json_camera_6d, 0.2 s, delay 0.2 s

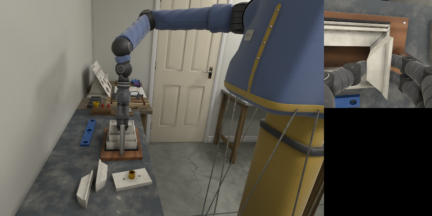R -190 81 994, -6 98 17, 19 18 -97, 28, tips 0 -26 176, 15 24 178, -15 25 177. Camera 551, 9 -94 -33
{"arm": {"position": [-0.190, 0.081, 0.994], "rotation": [0.980, 0.022, 0.197, 0.189, 0.181, -0.965], "gripper": 0.028, "thumb": [0.000, -0.026, 0.176], "index": [0.015, 0.024, 0.178], "middle": [-0.015, 0.025, 0.177]}}

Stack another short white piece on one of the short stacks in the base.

{"arm": {"position": [-0.191, 0.092, 0.997], "rotation": [0.981, 0.020, 0.192, 0.186, 0.176, -0.967], "gripper": 0.013, "thumb": [0.000, 0.000, 0.165], "index": [0.015, 0.002, 0.170], "middle": [-0.015, 0.005, 0.171]}}
